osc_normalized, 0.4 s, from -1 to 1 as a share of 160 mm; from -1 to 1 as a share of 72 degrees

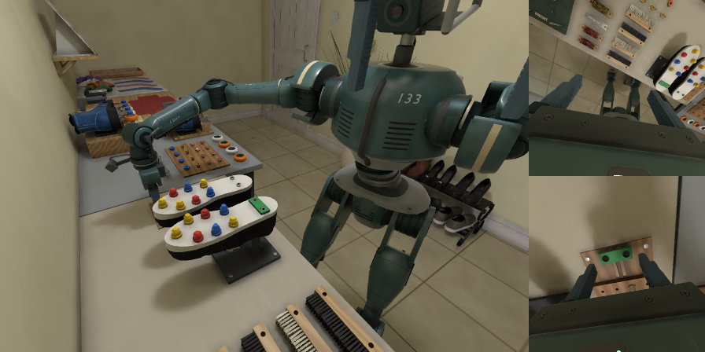R 484 -470 57, 0 1 -100, -27 -96 -1, 71. L 470 152 481, 0 0 -100, 0 -100 0, 110. Base. Camera 728 203 527, -63 -58 -52, -68 74 1

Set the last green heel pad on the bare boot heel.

[-0.001, -0.004, -0.024, 0.000, 0.000, 0.000, -0.29, 0.000, 0.000, 0.000, 0.000, 0.000, 0.000, -1.00, 0.000, 0.000, 0.000]
